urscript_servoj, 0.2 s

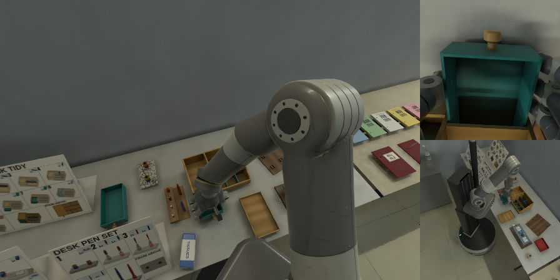R joints -45 39 26 131 -59 24 -38, 201 364 45, 1 1 -100, -85 52 -1, 92, tips 0 -59 176, 30 57 178, 0 57 178, -30 56 178. Torso joints 775. Base. Head 38 53. Camera -1 202 876, 47 37 -80, 61 -79 0
servoj([-0.7795, 0.6768, 0.4584, 2.2852, -1.0369, 0.4186, -0.6572])
rq_move(100)
set_thumb([0.000, -0.059, 0.176])
set_index([0.030, 0.057, 0.178])
set_middle([0.000, 0.057, 0.178])
set_ring([-0.030, 0.056, 0.178])
set_torso([0.775])
set_base([0.000, 0.000, 0.0000])
set_head([0.6620, 0.9258])

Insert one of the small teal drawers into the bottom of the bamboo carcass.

servoj([-0.7866, 0.6757, 0.4517, 2.2869, -1.0418, 0.4121, -0.6477])
rq_move(125)
set_thumb([0.000, -0.047, 0.175])
set_index([0.030, 0.049, 0.178])
set_middle([0.000, 0.049, 0.178])
set_ring([-0.030, 0.050, 0.178])
set_head([0.6637, 0.9256])
